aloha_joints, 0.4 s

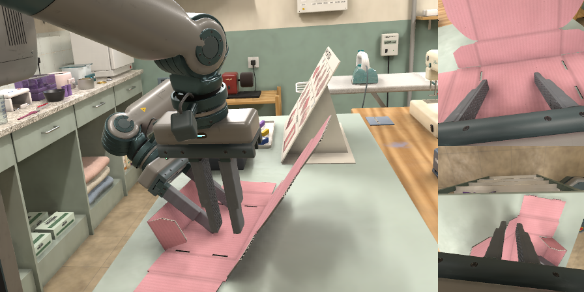R joints 97 42 -119 101 -86 53 -29, 613 -216 117, 6 21 -98, -99 10 -4, 22. L joints 65 16 -119 117 2 -94 116, 543 13 19, 79 -6 -61, -8 -100 0, 100. Torso joints 838. Base. Camera 762 -779 406, -25 92 -29, 97 24 -7
[1.132, 0.272, -2.085, 2.037, 0.035, -1.639, 2.025, 0.78, 1.686, 0.739, -2.086, 1.771, -1.504, 0.918, -0.504, 0.17, 0.838, 0.000, 0.000, 0.000]

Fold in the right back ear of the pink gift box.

[1.127, 0.279, -2.084, 2.018, 0.060, -1.600, 2.025, 0.78, 1.402, 0.810, -1.945, 1.556, -1.330, 0.610, -0.907, 0.00, 0.838, 0.000, 0.000, 0.000]
